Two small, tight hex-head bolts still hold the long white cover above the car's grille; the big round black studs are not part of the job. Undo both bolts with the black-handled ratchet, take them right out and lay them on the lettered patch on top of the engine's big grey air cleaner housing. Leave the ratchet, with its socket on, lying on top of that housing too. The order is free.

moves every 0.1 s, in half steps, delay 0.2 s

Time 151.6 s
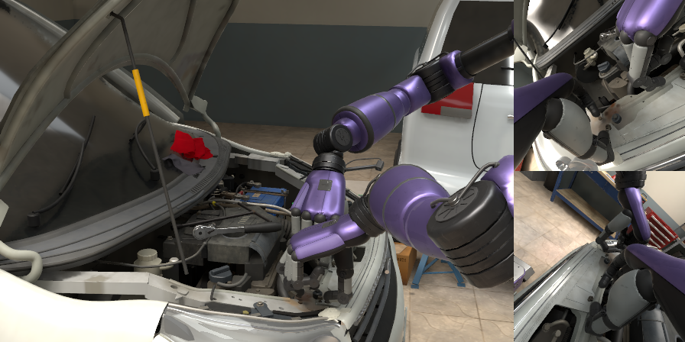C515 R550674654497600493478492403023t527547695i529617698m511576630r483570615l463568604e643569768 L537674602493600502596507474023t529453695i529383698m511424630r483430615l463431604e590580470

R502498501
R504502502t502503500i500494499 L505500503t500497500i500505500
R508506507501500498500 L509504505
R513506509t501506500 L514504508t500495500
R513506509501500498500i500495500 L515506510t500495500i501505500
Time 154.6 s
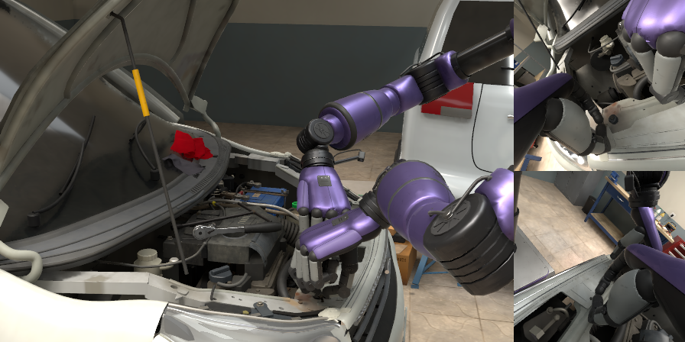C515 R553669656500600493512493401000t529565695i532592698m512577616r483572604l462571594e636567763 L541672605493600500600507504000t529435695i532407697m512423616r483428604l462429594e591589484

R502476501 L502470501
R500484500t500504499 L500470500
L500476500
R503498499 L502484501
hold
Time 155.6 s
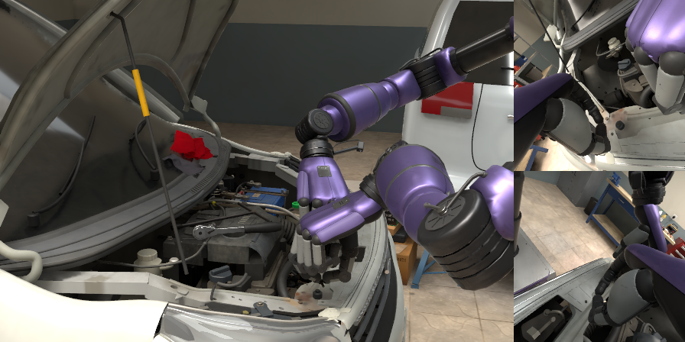C515 R553664656501600494512494401000t529565696i532592698m512577617r483572604l463571595e636565764 L541664605493600499599507509000t529435695i532407697m512423616r483428604l462429594e590589486

L500498500
R500500500
hold
hold
hold
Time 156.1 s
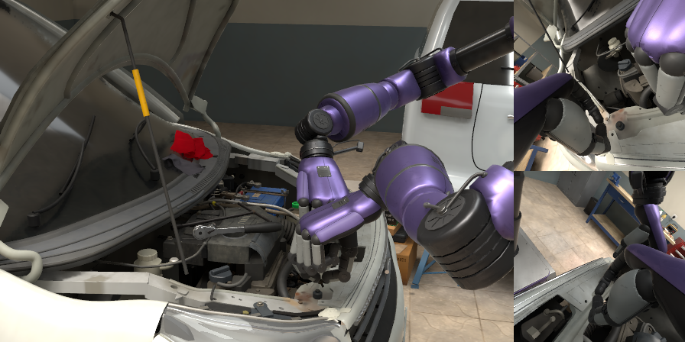C515 R553665656501600494512494401000t529565696i532591697m512577617r483572604l463570595e636565763 L541664605493600499599507509000t529435695i532407697m512423616r483428604l462429594e590589486

R492480507500510500500
R478460515500522500500
R463442525499532502500 L503498499
R459438530499540502500e504472525
R452438533499546502500e504468525
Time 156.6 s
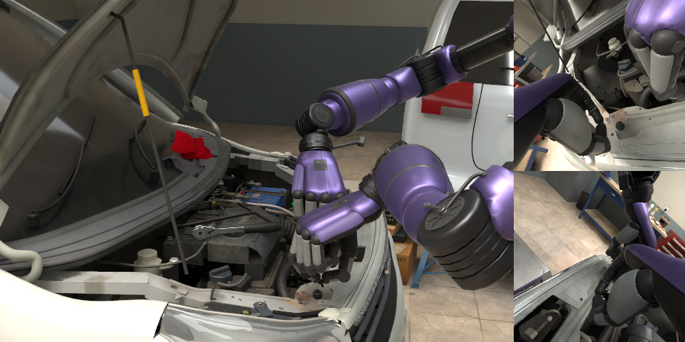C515 R548658659500600494497494400000t529565696i532591697m512577617r483572604l463570595e638561768 L541664605493600499599507508000t529435695i532407697m512423616r483428604l462429594e590588486

R445440534499548502500e505472521
R446452536499550502500e503480515
R445464538499550502500e501486510
R446472536498548504500e497488505
R444472535500548504500 Lt501497499i500502500m499500501e491494509
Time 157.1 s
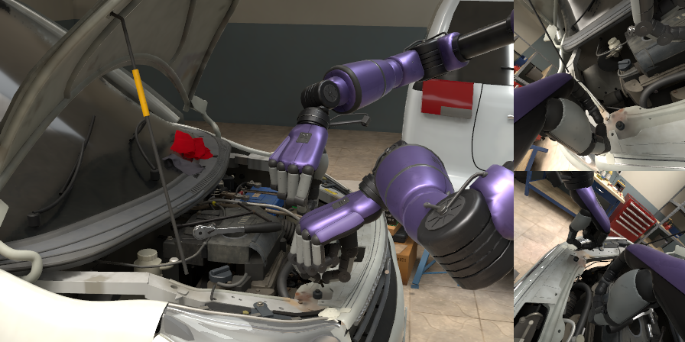C515 R533644669498600495451494413000t529565696i532591697m512577617r483572604l463570595e641551778 L541664605493600499599507508000t529435695i532407697m512423616r483428604l462429594e590589486

R445476534500550504500
R442478535502552505500
R441484536503552504500 Lt501496499i501504499m500499499r499499499
R442492535503552504500 Li501505498m500499498r499499497l500499498
R442498535502552505500 Lt500495498m500499496r499499496l500499497
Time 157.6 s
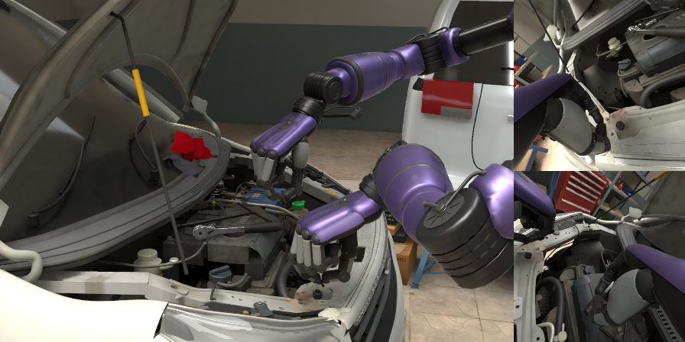C515 R516638680496600495415494447000t529565696i532591697m512577617r483572604l463570595e641549779 L541664605493600499599507509000t530433695i532406698m511423616r483427604l462429594e589588486

R445504534503550506500 Lt500494498i501506497m500499496r500499496l500499497
R445506534504548505500 Lm500499496r500498497l500499497
R447508530505548503500 Lr500498497
R453518527505542503500e458524438
R462526523507534504500
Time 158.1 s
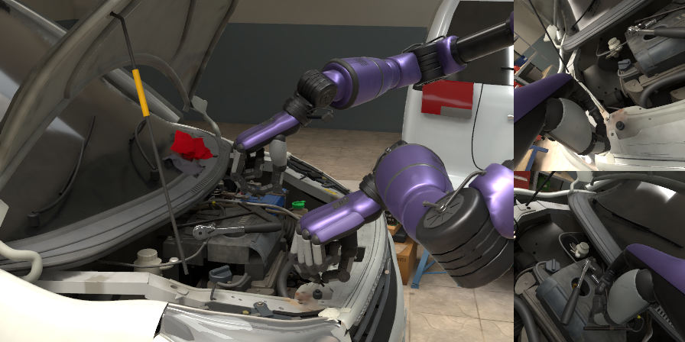C515 R499639690494600497400494494000t529565696i532591697m512577617r483572604l463570595e636557770 L541664605493600499599507509000t530433695i532406699m511421611r482425599l461427590e589588486

R478538515506522506500
R493546505504510505500
R501548503
R503542499
R503534499
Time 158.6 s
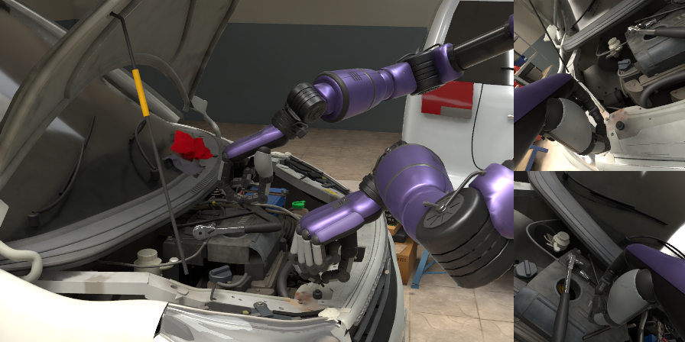C515 R493649693493600500401493512000t529565696i532591697m512577617r483572604l463570595e633563762 L541664605493600499599507509000t530433695i532406699m511421610r482425598l461427589e589588486

R505526498
R505514498
hold
R503498499
hold
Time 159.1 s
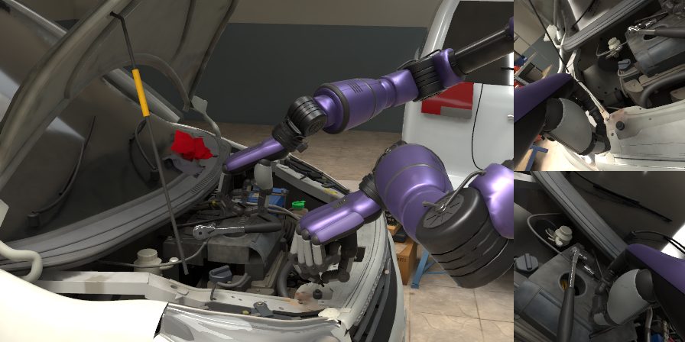C515 R493655693492600501401492512000t529565696i532591697m512577617r483572604l463570595e634566761 L541664605493600499599507508000t530433695i532406699m511421610r482425598l461427589e589588486

hold
hold
R504512502499502497500e482498479
R504524505
R504522505
R504512502
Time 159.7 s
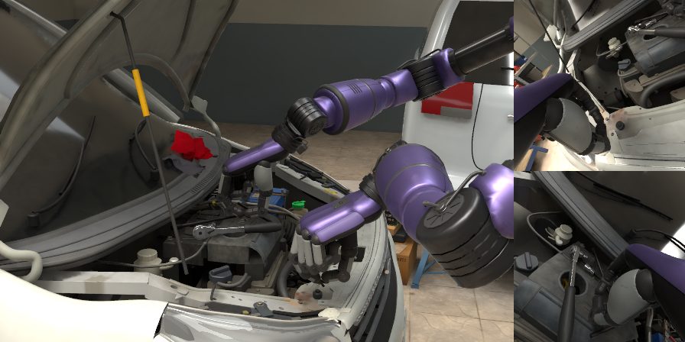C515 R493658694493600501401493512000t529565696i532591697m512577617r483572604l463570595e633566760 L541664605493600499599507509000t530433695i532406699m511421610r482425598l461427589e589588486

R504512497
R503514495
R504516493
R504516493
R504516493
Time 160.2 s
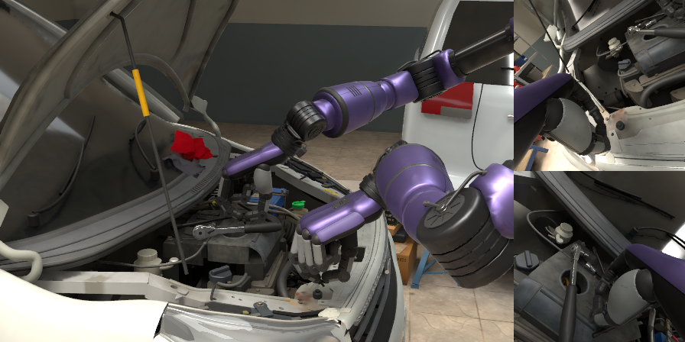C515 R493659694493600500401493512000t528565695i532591697m512577617r483572604l463570595e633566759 L541664605493600499599507509000t530433695i532406699m511421610r482425598l461427589e589588486

hold
R505516496
hold
Rt502503500i500497500
Rt501501500i500499500l501500500
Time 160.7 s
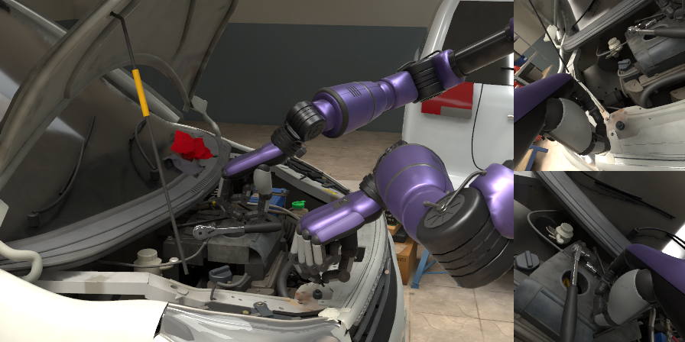C515 R492659693493600501401493512000t527565695i532592697m512577617r483572604l463570595e633566759 L541664605493600499599507509000t530433695i532406699m511421610r482425598l461427589e589588486

Rt500499500i500501500l500500501
Rt500497500i500501499l500500501
Rt499496500i500502498l501500500
Rt500494501i500503499l501500500
Rt501489502i498513500m500500504r500499503l500500503
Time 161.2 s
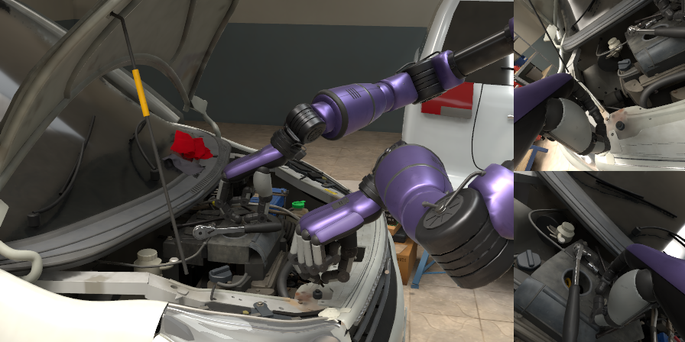C515 R493661693493600501401493512000t527563694i532595697m512577617r482572604l462570595e633567758 L541664605493600499599507508000t530433695i532406699m511421610r482425598l461427589e589588486

Rt502489502i498515501r500497506l501497505
Rt502493501i498509500m500500504r500496506l501497505
Rt501502500i499501500m499500504r500498505l501498504
Rt501505500i500498500m499500504r500500504l501500503
Rm500500504l501501503
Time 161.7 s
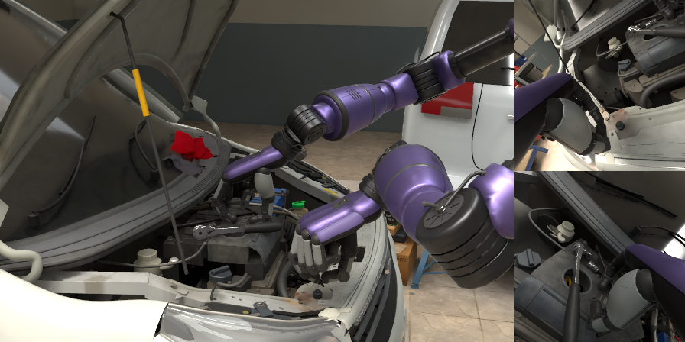C515 R493661693493600501401493512015t529552696i530609698m511577622r483569611l462567601e633567759 L541664605493600499599507509000t530433695i532406699m511421610r482425598l461427589e589588486

Rm500500504r500501503
Rm500500504
Rm500500504
hold
R503496499
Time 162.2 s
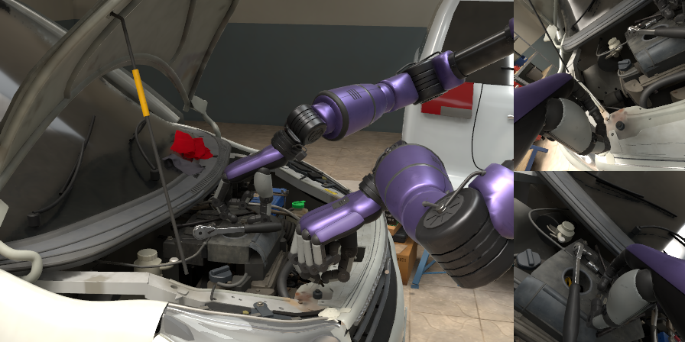C515 R493661693493600501401493512009t530557696i530608698m511576628r483570615l463568604e633567759 L541664605493600499599507509000t530433695i532406699m511421610r482425598l461427589e589588486

R503482499
R503466499
R503454499
R503450499
R501450498e476476489
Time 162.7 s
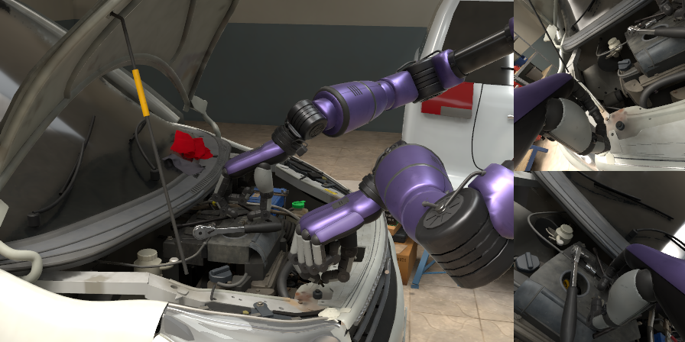C515 R493655693492600501401492513009t530557696i530608698m511576629r483570615l463568604e634566760 L541664605493600499599507508000t530433695i532406699m511421610r482425598l461427589e589588486

R503456499
R503464499
R503472499
R503482499
hold
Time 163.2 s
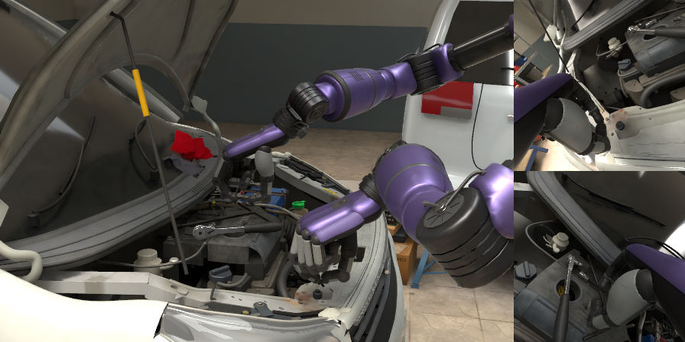C515 R493644693493600501401493513009t530557696i530608698m511576629r483570615l463568604e633561763 L541664605493600499599507508000t530433695i532406699m511421610r482425598l461427589e589588486

hold
hold
R511490513t499495500i499504500 L494484515500502500500
R521482528t499488501i498512502 L486468533500504500500
R527476542t498487509i496520517 L478452549500508500500
R534474550t497474522i497519520e514484528 L475446559499510502500
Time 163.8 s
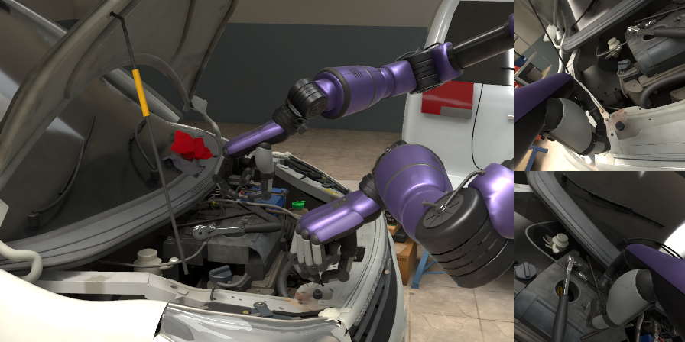C515 R494642695493600501401493513013t529554696i530610698m511576629r483570615l463568604e634560766 L540663607493600499599507508000t530433695i532406699m511421610r482425598l461427589e588587488

R541470559499500497500i499512513e523478538 L468444567499510502500e460472560
R548470567t499487509i500508505e532478542 L464446574500512500500e462468566
R558474582t500497501e542480548 L461450584502514501500e465470568
R565480590e553480554 L460458590502514501500e471474570
R569484590t501499499e558478552 L460466590504514502500t501495498i501507496m500500499e475476571
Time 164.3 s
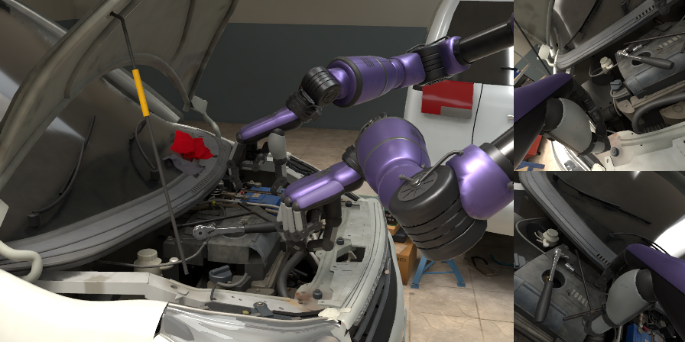C515 R505635710491600501401491513053t527527719i526636719m511577630r483570615l463568604e648554781 L531649625494600499600506497000t530433695i532406699m511421610r482425598l461427589e578580504

R569484590t501500500e558476548 L459470587505514503500e481476567
R570484593t500501500e559474546 L459472587505514503500e485478565
R572484594t499500500e558470543 L457474591507516504500e488478568
R572488597e562470541 L454480596506516506500e492478573
R571488598e564468537 L452484599508516507500e496478578
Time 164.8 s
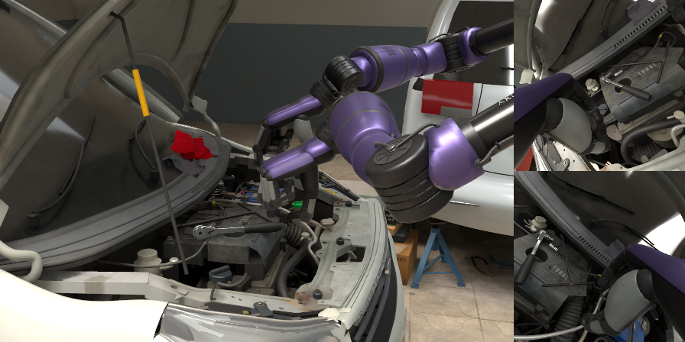C515 R523630735491600501401491512054t527526718i526638719m511577630r483570615l463568604e671546799 L519641650496600498599504483000t530433695i532407699m511421610r482425598l461427589e572572525

R571490598e561468531 L451492601508516507500e501480581
R569490595e558470527 L451498601508516507500e506480585
R566494591e554472523 L451502601510516508500e511482588
R565496590e549472518 L453506598510516508500e513470585
R564494587 L458514584510514510500e504450580
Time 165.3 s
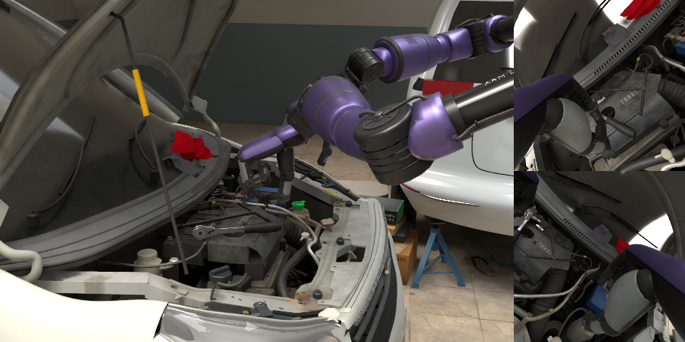C515 R542627761492600501401492512055t526526718i526638719m511577630r483570615l463568604e696535810 L505639679498600498595502468000t530433695i532407699m511421610r482425598l461427589e572562551

R561492581 L465520568512510511500e507458570
R551494569 L478530540e519496545
R541494554 L489542517511502508500
R531496540 L497548501
R524496531 L500542496
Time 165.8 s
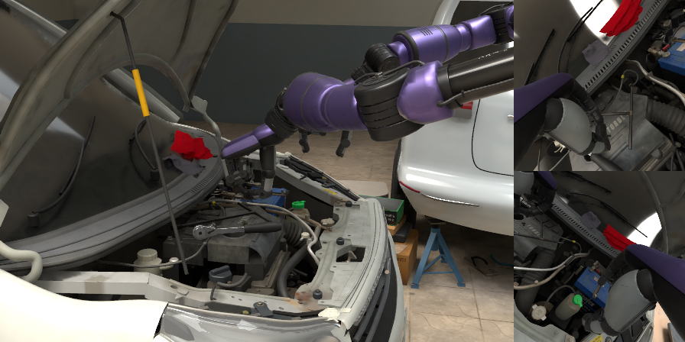C515 R557626782492600500401492512055t526526718i526638719m511577630r483570615l463568604e715526814 L496646698497600499591502458000t530433695i532407699m511421610r482425598l461427589e575553569

R521496525 L503534495
R518496521 L505528496
R512498511 L505514496
hold
hold
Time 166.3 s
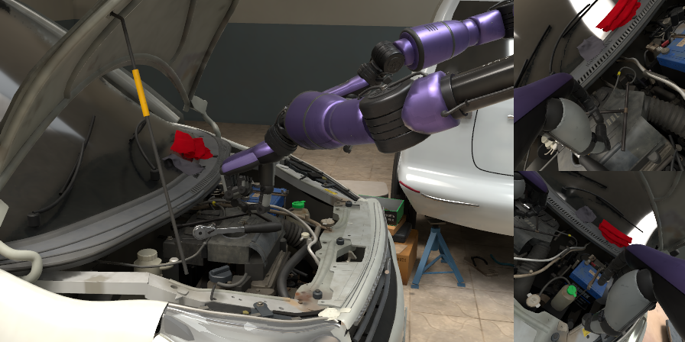C515 R563626790493600500401493512055t526526718i526638719m511577630r483570615l463568604e720523815 L496656699495600502590506458000t530433695i532407699m511421610r482425598l461427589e577558568

hold
L504508500
L504516502
L504516502499500502500
L503510499
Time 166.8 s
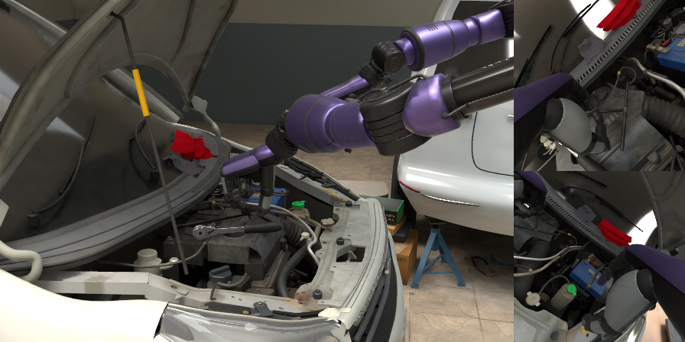C515 R563626789493600501401493513055t526526718i526638719m511577630r483570615l463568604e719523815 L496657699494600503590506458000t530433695i532407699m511421610r482425598l461427589e578559569

L505506496
L504506493
L502508492
L500508491t500497500
L502508492
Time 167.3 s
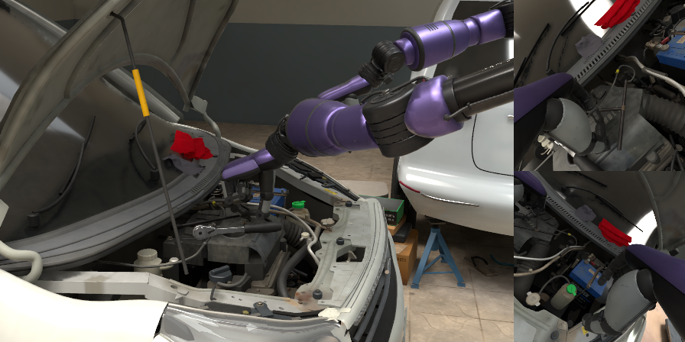C515 R563626789493600501401493513055t526526718i526638719m511577630r483570615l463568604e719523815 L495659699493600503590507458000t530432694i532406699m511421610r482425598l461427589e578560569

hold
Lt500499501i501506497m500500501
R502498501 Lm500501504r500501502l502501502
Lt500500501i501504498m500501503l501501502
Li500502499m500499500r500500501l500500501
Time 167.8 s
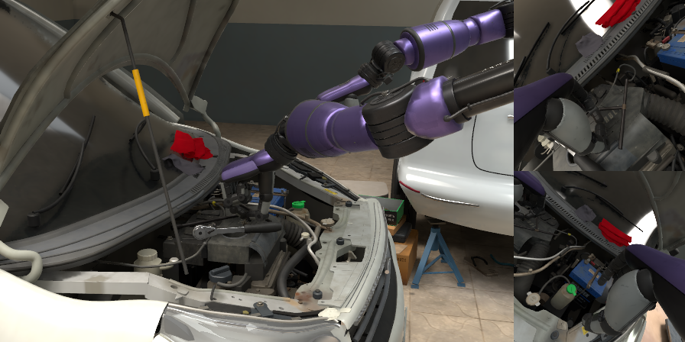C515 R563626789494600501401493513055t526526718i526638719m511577630r483570615l463568604e719523815 L495660698494600503590507458000t530432694i532406699m511422610r482425598l461427589e578560569

Lt500501500i500499500m500499497r500499498l499499499
Lt500502500i500498500
Lt500504500i499497500
Lt500505501i499496500
Lt500513502i498487499m500502508r500501503l502503504
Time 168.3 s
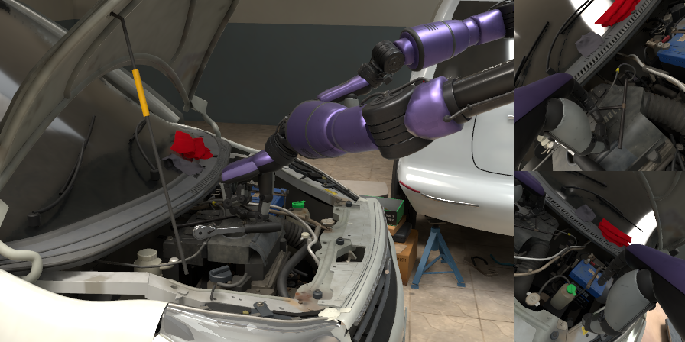C515 R563626790494600501401494513055t526526718i526638719m511577630r483570615l463568604e719523815 L495660698494600503590507458000t529433693i531404699m511421610r483425599l460427590e578560569

Lt500514502i499489499r500503511l501502505
Lt500514501i499494499m500502515r499501508l502503509
Lt500502501m500500511r500501504l501501504
Lt500495500m499500509r500500504l501500503
Lt500493500l501500503
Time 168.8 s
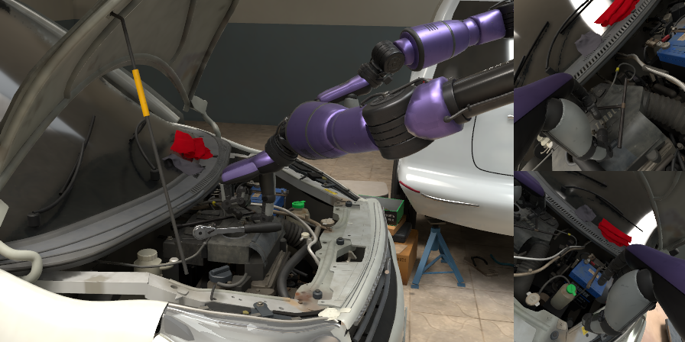C515 R563626790494600501401494513055t526526718i526638719m511577630r483570615l463568604e719523815 L495661698493600503590507458016t529450695i530392698m511425623r482427608l462430597e578560569

Li500501500m500500503
Lr500500504l500500503
Lm500499502l500500503
Lr500501503
L504494497l501501502
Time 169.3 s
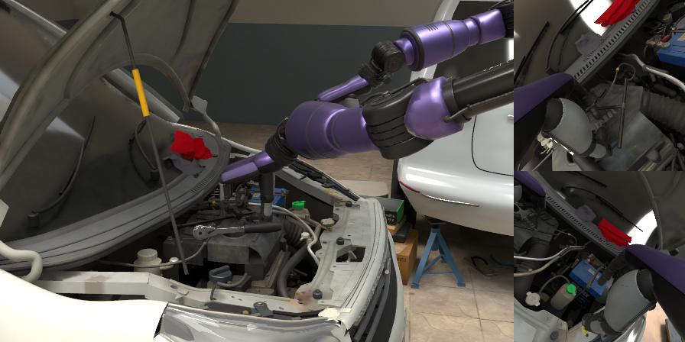C515 R563626790494600501401494513055t526526718i526638719m511577630r483570615l463568604e719523815 L495661698493600503590507458009t529443696i530392698m511425629r483428613l462430602e578560569

L504480497r500501501
L504466497r500501501
L503454499e498476520
L503450499e496472520
L503448499e497476521
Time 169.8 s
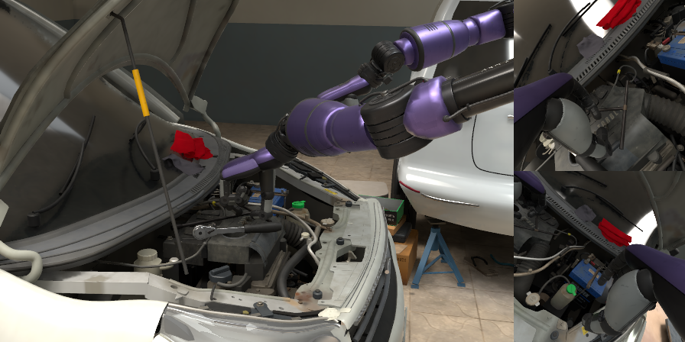C515 R563626790494600501401494512055t526526718i526638719m511577630r483570615l463568604e719523815 L495656698493600503590508458009t529443696i530392698m511424630r483429616l463431604e576558567

L503456499e502478522
L503462499i501501500
L504470497m499500501
L504482497
hold
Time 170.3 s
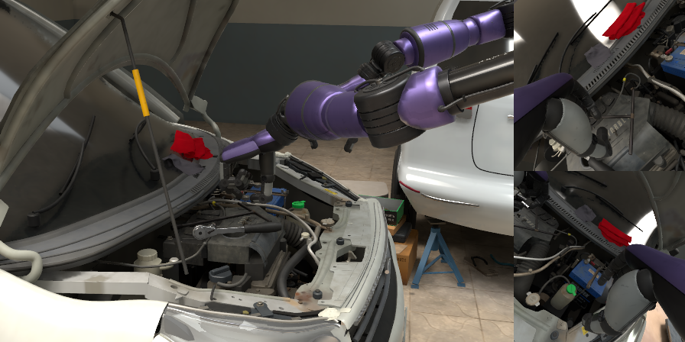C515 R563625790494600501401494512055t526526718i526638719m511577630r483570615l463568604e719523815 L495644698493600503590508458009t529443696i531392698m511424630r483430616l463431604e573553564

Li499500500
Lm501500500
Lm500499500
hold
Li500501500
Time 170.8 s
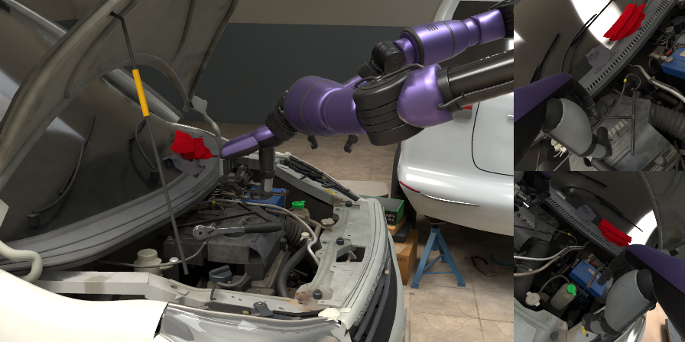C515 R563626790494600501401494513055t526526718i526638719m511577630r483570615l463568604e719523815 L495643698493600503590507458009t529443696i530392698m511424630r483430616l463431604e573553565

L504496497
Li501501500
Lm499500500
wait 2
L511478481t500508500i499492499
L519458458t499514504i497484507
L525444434t498516515i496482520
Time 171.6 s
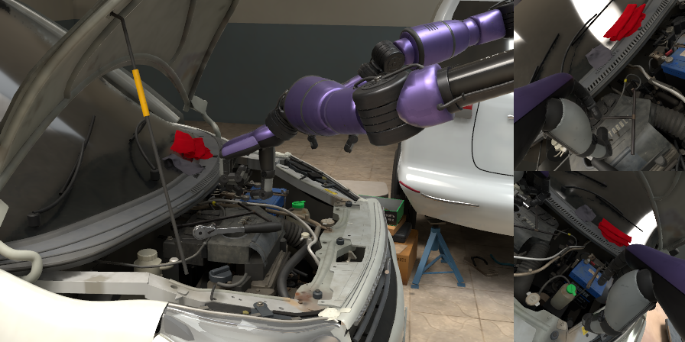C515 R563626790494600501401494513055t526526718i526638719m511577630r483570615l463568604e719523815 L495643697493600503590507458009t529443696i531392698m510424630r483430616l463431604e571553562

L529448418497498496500t497525521i497483518e475490429
L531462405497498494500t497522516e476490419
L533476395495498493500t499511506i499492502m501500500e483498415
L533486386495496493500i499495501e488502414
L534490384493494492500t500498499e493500417
